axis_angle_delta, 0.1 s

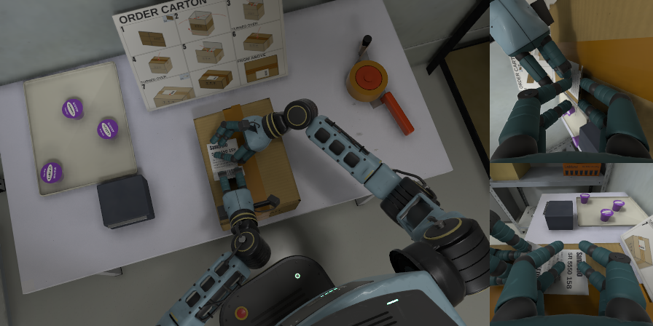R 518 -66 153, 27 82 -50, 95 -31 0, 20, tips 18 -18 131, 19 18 131, -19 18 131, -19 -18 131. L 447 -48 159, 83 -26 -50, -47 15 -87, 10, tips 18 20 130, 19 -7 127, -19 -7 127, -19 18 131. Base. Camera 207 61 1250, 22 -14 -97, -54 -84 0

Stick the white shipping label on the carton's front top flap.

right position: -0.1 0.1 -0.7; rotation: -0.94 -0.32 0.11 0.4; gripper: 2.1; thumb: 0.0 0.0 0.1; index: 0.0 0.0 0.0; middle: 0.0 0.0 0.0; ring: 0.0 -0.6 0.2
left position: -0.1 0.0 0.1; rotation: -0.64 0.75 -0.16 0.2; gripper: 3.4; thumb: 0.0 1.0 0.0; index: 0.0 -1.6 0.3; middle: 0.0 -1.6 0.3; ring: 0.0 0.9 0.0
base: 0.0 0.0 0.0
